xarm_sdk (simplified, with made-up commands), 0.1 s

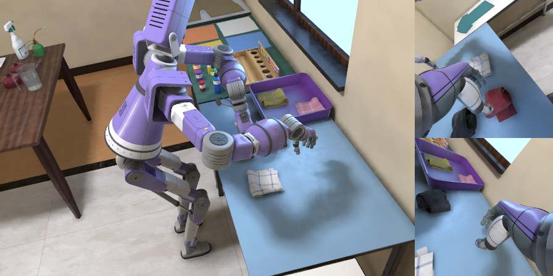R 506 -363 896, 3 1 -100, 87 50 3, 37, tips 15 21 124, 21 73 125, 4 73 125, -13 73 122. L 325 -186 863, 1 16 -99, -3 99 16, 54, tips 15 -12 125, 21 -81 125, 4 -81 126, -13 -82 122. Base. Camera -12 -1253 1876, 13 74 -66, 95 -28 -13
right.set_servo_cartesian([506.1, -363.0, 895.5, 178.2, 0.2, 119.9])
right.set_gripper_position(324)
right.move_thumb(14.7, 21.1, 124.3)
right.move_index(21.5, 72.6, 125.2)
right.move_middle(4.1, 72.8, 125.4)
right.move_ring(-13.0, 73.3, 121.8)
left.set_servo_cartesian([325.2, -186.4, 862.6, 170.8, 0.7, -178.6])
left.set_gripper_position(481)
left.move_thumb(14.7, -12.1, 124.6)
left.move_index(21.4, -81.4, 125.4)
left.move_middle(3.7, -81.5, 125.6)
left.move_ring(-12.9, -81.9, 121.5)
base.move(0.0, 0.0, 0.0)

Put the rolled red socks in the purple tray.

right.set_servo_cartesian([506.1, -363.0, 895.5, 178.2, 0.1, 119.9])
right.move_thumb(15.0, 21.3, 124.3)
right.move_index(21.4, 72.6, 125.2)
right.move_middle(4.2, 72.7, 125.3)
left.set_servo_cartesian([322.1, -195.9, 853.9, 168.9, 1.1, -179.7])
left.set_gripper_position(426)
left.move_thumb(15.2, -14.8, 124.5)
left.move_index(21.0, -79.7, 125.4)
left.move_middle(3.7, -79.5, 125.6)
left.move_ring(-12.9, -81.0, 121.5)
